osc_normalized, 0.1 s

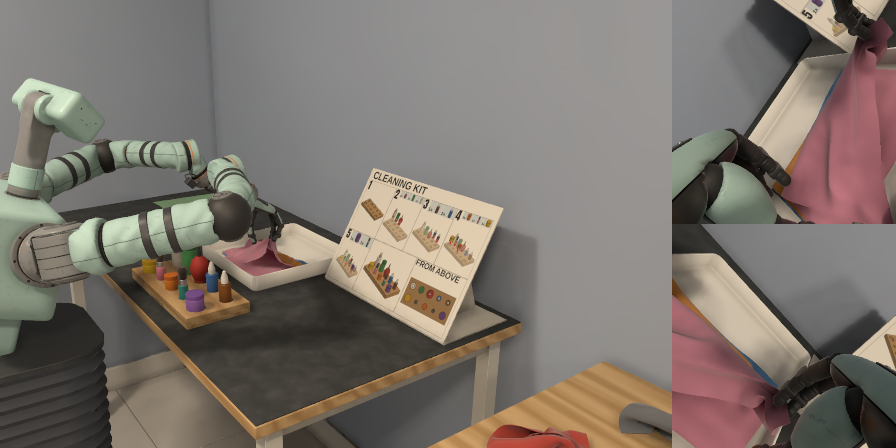R 615 -107 915, -1 1 -100, 100 -1 -1, 36, tips 13 15 104, 18 63 105, 3 64 106. L 612 82 910, -2 -1 -100, -96 30 2, 23, tips 13 -15 105, 12 -64 106, 5 -37 63. Base. Camera -127 -1452 1461, 55 77 -32, 82 -58 0

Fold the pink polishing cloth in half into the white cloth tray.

[0.000, 0.000, 0.000, 0.000, 0.000, 0.000, 0.10, 0.000, 0.000, 0.000, 0.000, 0.000, 0.000, 0.000, 0.000, 0.000, -0.003, -0.009, -0.007, -0.003, 0.003, -0.100, 0.70, 0.000, -0.017, 0.001, 0.000, -0.012, 0.000, 0.000, 0.000, 0.000, 0.000, 0.000, 0.000]
